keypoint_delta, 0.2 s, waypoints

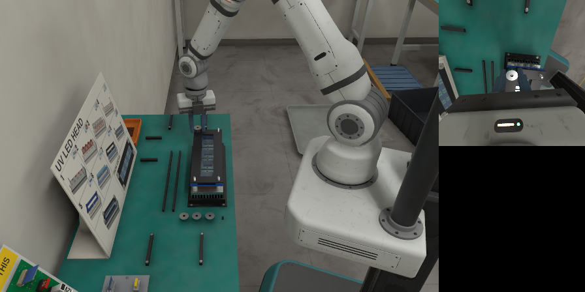R -75 705 1006, 0 100 -1, 98 0 20, 24. Base. Camera 1600, 0 61 79, 100 1 0

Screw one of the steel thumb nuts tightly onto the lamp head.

R500499499527500523472500480 B501500500
